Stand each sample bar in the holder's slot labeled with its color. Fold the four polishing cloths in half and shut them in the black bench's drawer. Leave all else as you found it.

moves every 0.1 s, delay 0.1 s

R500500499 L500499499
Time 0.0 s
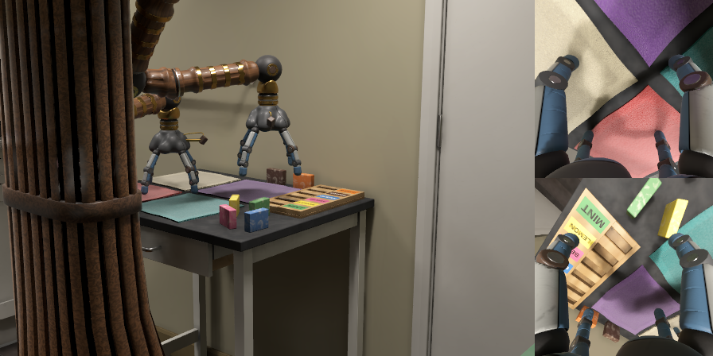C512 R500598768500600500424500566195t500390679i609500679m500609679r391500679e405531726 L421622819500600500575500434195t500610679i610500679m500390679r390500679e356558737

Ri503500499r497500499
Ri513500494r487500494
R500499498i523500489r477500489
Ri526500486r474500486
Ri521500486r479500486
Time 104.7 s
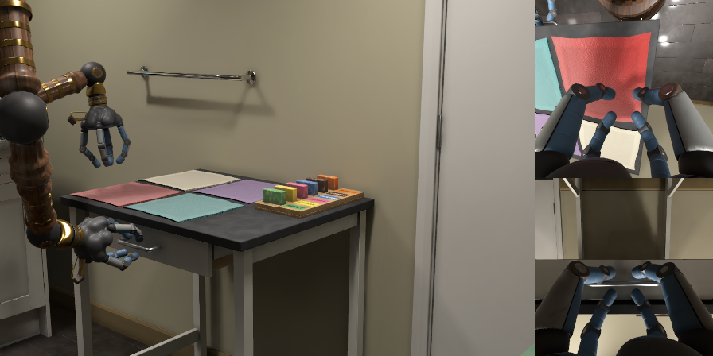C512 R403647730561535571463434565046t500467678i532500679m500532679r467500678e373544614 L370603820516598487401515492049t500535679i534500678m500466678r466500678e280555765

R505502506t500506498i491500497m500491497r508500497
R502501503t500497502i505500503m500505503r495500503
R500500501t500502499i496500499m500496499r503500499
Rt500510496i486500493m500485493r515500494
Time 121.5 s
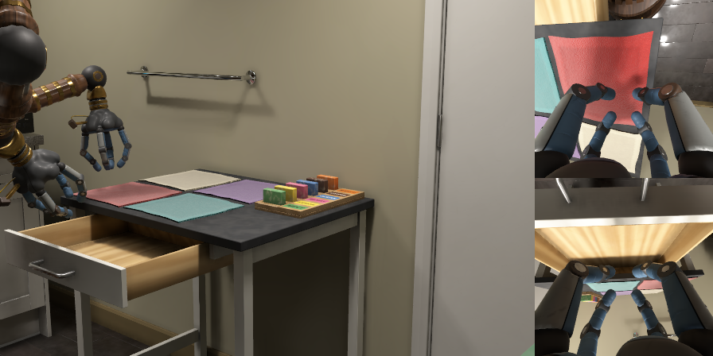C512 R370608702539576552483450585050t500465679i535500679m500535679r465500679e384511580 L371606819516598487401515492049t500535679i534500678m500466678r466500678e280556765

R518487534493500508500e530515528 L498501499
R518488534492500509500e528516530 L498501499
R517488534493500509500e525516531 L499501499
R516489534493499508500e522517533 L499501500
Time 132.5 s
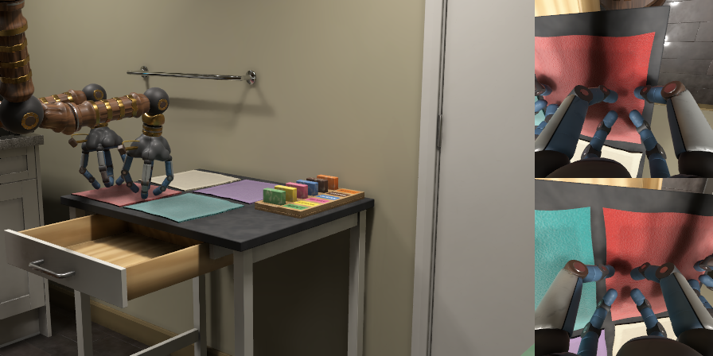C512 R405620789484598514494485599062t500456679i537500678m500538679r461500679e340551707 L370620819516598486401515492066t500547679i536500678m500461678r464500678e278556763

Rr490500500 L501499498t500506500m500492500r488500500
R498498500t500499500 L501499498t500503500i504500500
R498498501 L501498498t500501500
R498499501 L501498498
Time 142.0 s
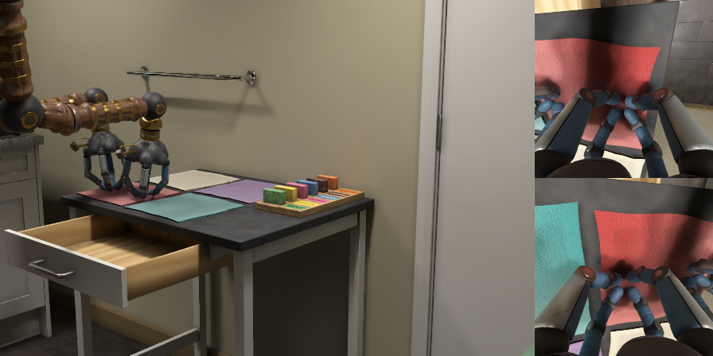C512 R403623792484598514494485599020t500483674i522500677m500522677r484501674e340551708 L372623818516598486401515492019t500517674i522500677m500479677r485499674e278556763

Rt500508496i479500488m500479488r515499491 Lt500494498i482500490m500518490r512501493
Ri485500491m500485491r514498492 Lr512501493
Rt500515491i480501486m500479485r524498483 Lt500486492i478500485m500519487r523501484
Rt500518489i477501483m500476482r528498479 L500502500t500483489i475499482m500521484r528502480
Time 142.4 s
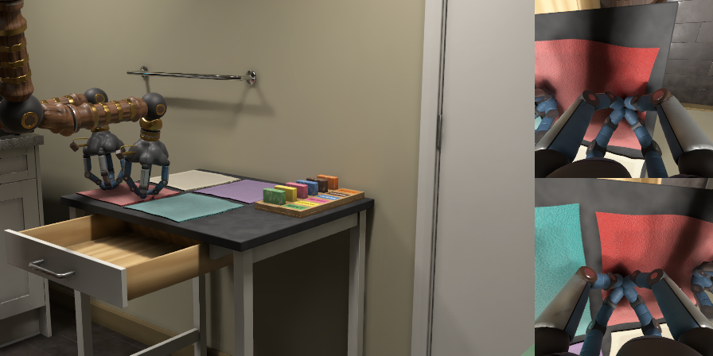C512 R403624791484598514494485599005t500485673i510499671m500510671r486502673e340551708 L371624818515598486401514492004t500515673i513501672m500491670r487498673e278556763

Rt500518488i477502482m501476481r529498478 Lt500482488i474498481m500523483r530502478
R499502500t500518488i477502482m501476481r530497478 Li475498481m500522483r531502477
L500502499t500482488m500522483
Li474497481
Rm501475481 Li474497480
Lm500522483
Lr532503476
Rt500518488
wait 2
R499500500i476502482 L501500499t500482487
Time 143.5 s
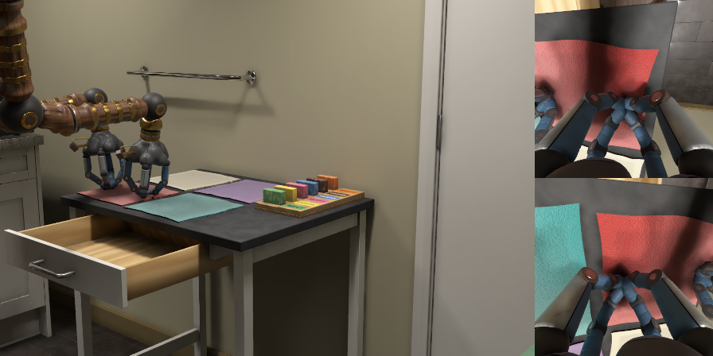C512 R403624791484598513494486599002t500487673i508498670m499508671r487503673e340551708 L371624818516598487401515492000t500513673i510503671m500494669r487497673e278556763

R499497500 L501498499
R499494500r531497477 L500494499
R499491500t500519487i476502481 L500491499
R499489499 L500489499
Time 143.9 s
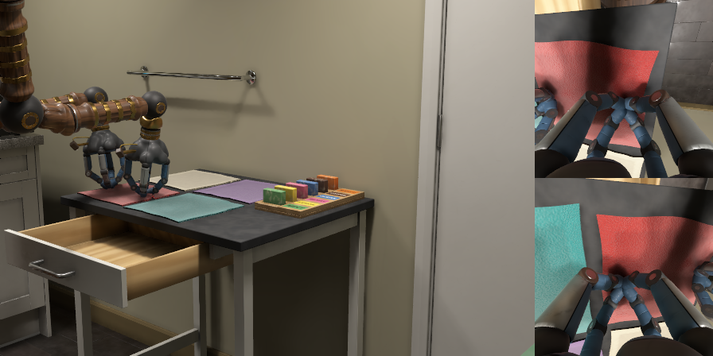C512 R403622791484598513494486599002t500487673i508498670m500509671r487503673e340551708 L371622818516598486401515492000t500513673i510503671m500494669r488497674e278557763

R499488499m500475480 L500489499
R500489499 L499489499
R500489499 L499489499
R500489499 L500489499
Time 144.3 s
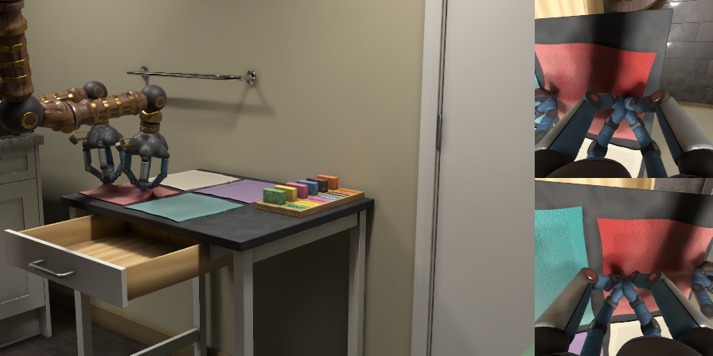C512 R403617791484598514494485599002t500487673i508498670m500509671r488503673e340551708 L371617818516598487401515492000t500513673i510503671m500494669r488497674e278556763

R499490499 L500489499
R500492499 L500491499
R500494499 L500494499
R499496499
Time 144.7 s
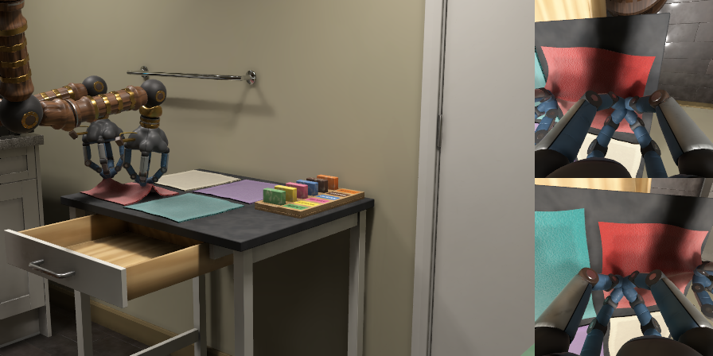C512 R403613791484598514494485599002t500487673i508498670m500509671r488503673e340551709 L371613818516598487401515492000t500513673i510503671m500494669r488497674e278556763

hold
hold
R500500499
R500499499 L499498499
R500496499 L499495500
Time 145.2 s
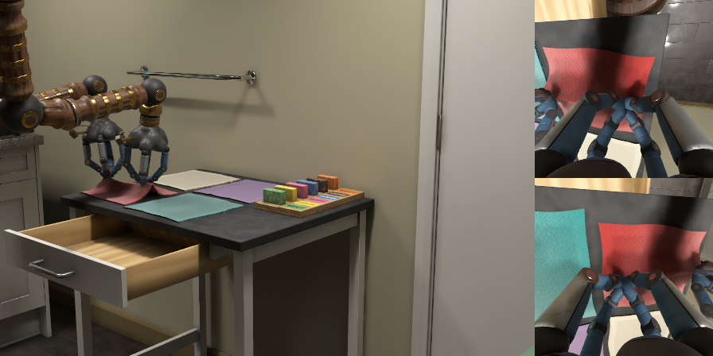C512 R403613791484598514494485599002t500487673i508498670m500509671r488503673e340551709 L371613818516598486401515492000t500513673i510503671m500494669r488497674e279556763

R499491499 L500491500
R499486498e497496507 L500486499
R500482498 L500482499
R500480498 L499480499
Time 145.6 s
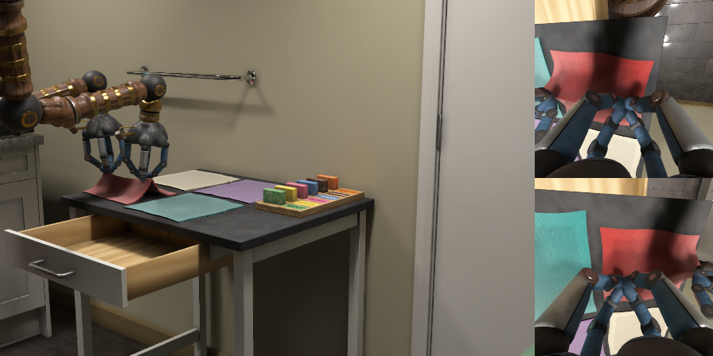C512 R403608791484598514494485599002t500487673i508498670m500509671r488503673e339550710 L371609818516598487401515492000t500513673i510503671m500494669r488497674e279556763

R500479498 L500479500
R499479498 L500478500
R500479499 L500478499
R500479499 L500479499
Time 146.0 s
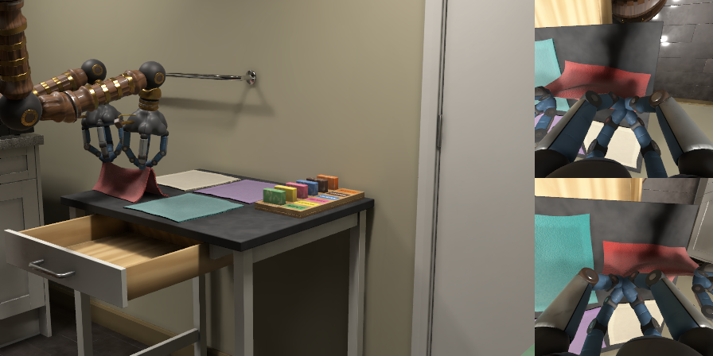C512 R403600791484598514494485599002t500487673i508498670m500509671r488503673e338549711 L371599818516598487401515492000t500513673i510503671m500494669r488497674e280556765

R499478498 L500479500
R499479498e498495512 L500479500
R500481498 L499480499
R500485499 L499484499
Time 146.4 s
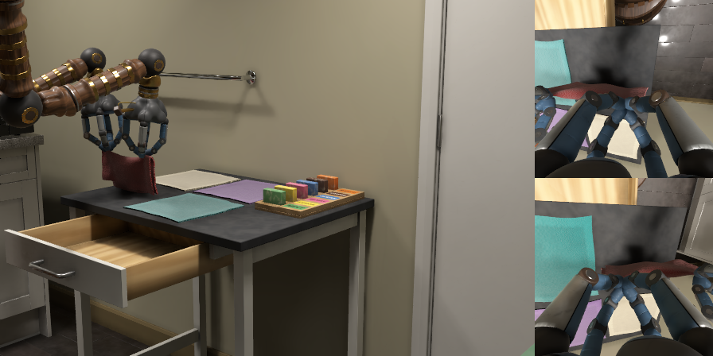C512 R403590791484598514494485599002t500487673i508498670m500509671r488503673e338548714 L371591818516598487401515492000t500513673i510503671m500494669r488497674e282555766

R500489499 L500489499
R500494498 L500495499
hold
L500499499
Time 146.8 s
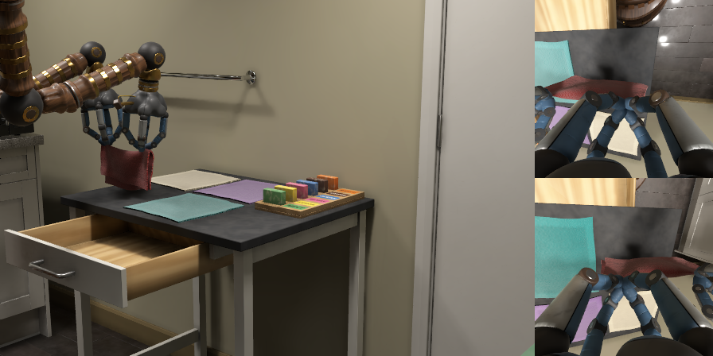C512 R403587791484598514494485599002t500487673i508498670m500509671r488503673e338547716 L371587818516598486401515492000t500513673i510503671m500494669r488497674e283555768

R499500499
hold
hold
hold
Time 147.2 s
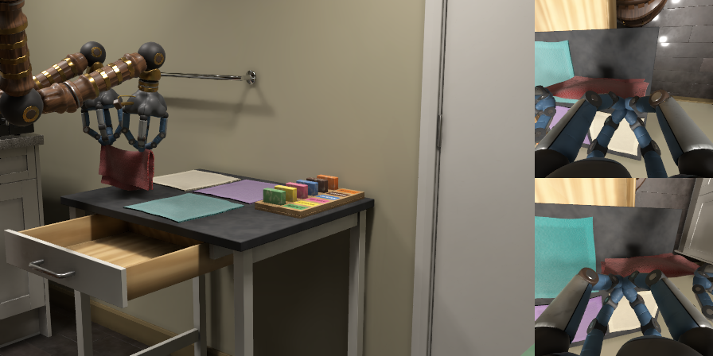C512 R403587791484598514494485599002t500487673i508498670m500509671r488503673e338547716 L371587818516598486401515492000t500513673i510503671m500494669r488497674e283555768

hold
hold
hold
hold
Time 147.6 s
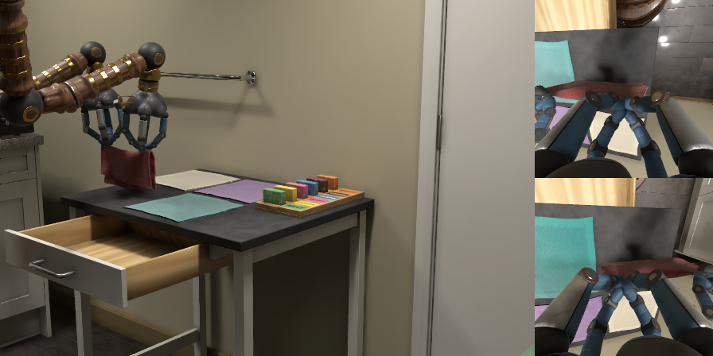C512 R403587791484598514494485599002t500487673i508498670m500509671r488503673e338547716 L371587818516598486401515492000t500513673i510503671m500494669r488497674e283555768

hold
hold
hold
hold
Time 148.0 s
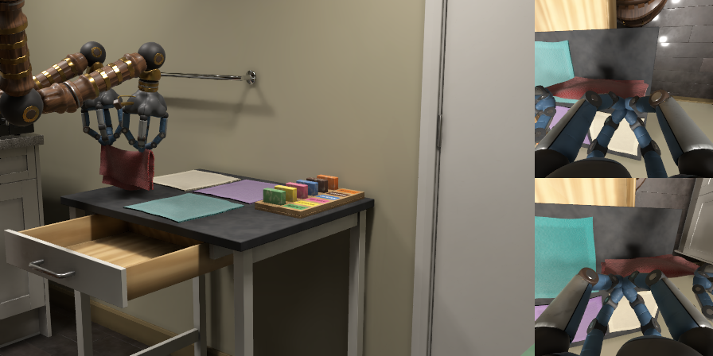C512 R403587791484598514494485599002t500487673i508498670m500509671r488503673e338547716 L371587818516598486401515492000t500513673i510503671m500494669r488497674e283555768

hold
hold
hold
hold
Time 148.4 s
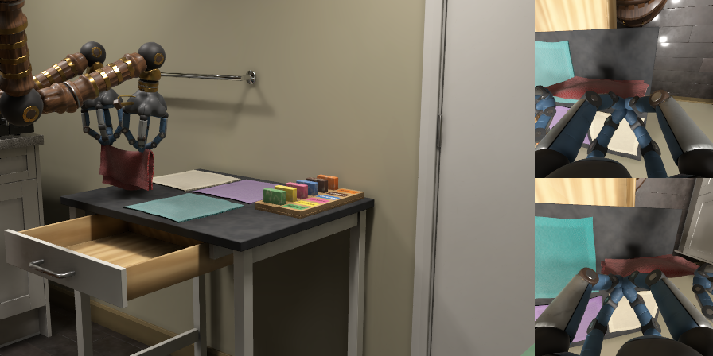C512 R403587791484598514494485599002t500487673i508498670m500509671r488503673e338547716 L371587818516598486401515492000t500513673i510503671m500494669r488497674e283555768

hold
hold
hold
hold
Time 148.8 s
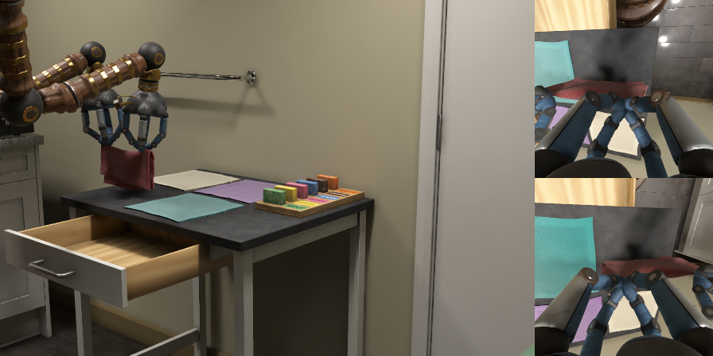C512 R403587791484598514494485599002t500487673i508498670m500509671r488503673e338547716 L371587818516598486401515492000t500513673i510503671m500494669r488497674e283555768

hold
hold
hold
hold
